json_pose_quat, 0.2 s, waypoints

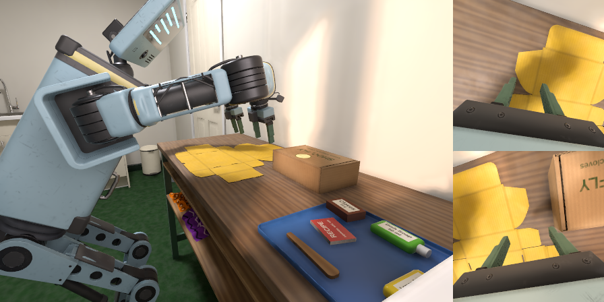R 619 -117 111, 23 5 -97, 0 -100 -5, 80. L 671 183 86, 26 -6 -96, 0 -100 6, 50. Base. Camera 111 -840 297, 41 87 -26, 90 -43 -3
{"right": {"position": [0.619, -0.117, 0.111], "rotation": [0.026, -0.993, 0.004, -0.114], "gripper": 0.080}, "left": {"position": [0.671, 0.183, 0.086], "rotation": [0.030, 0.991, 0.002, 0.131], "gripper": 0.050}, "base": [0.000, 0.000, 0.000]}

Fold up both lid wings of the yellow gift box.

{"right": {"position": [0.674, -0.104, 0.083], "rotation": [0.032, -0.989, 0.003, -0.142]}, "left": {"position": [0.698, 0.200, 0.070], "rotation": [0.036, 0.987, 0.001, 0.155]}}
